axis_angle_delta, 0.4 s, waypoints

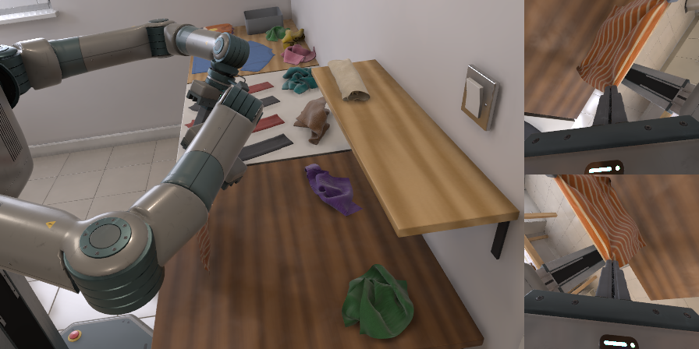R 498 -76 993, -52 21 -83, 56 -64 -52, 2. L 499 149 992, -52 -21 -83, -57 -64 51, 2. Base. Camera 643 -810 1528, 2 83 -56, 99 -10 -11

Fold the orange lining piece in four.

right position: 5.3 0.0 -1.4; rotation: 0.01 -1.00 0.01 8.9; gripper: 0.0
left position: 5.4 0.0 -1.4; rotation: -0.01 -1.00 0.00 8.4; gripper: 0.0
base: 0.0 0.0 0.0
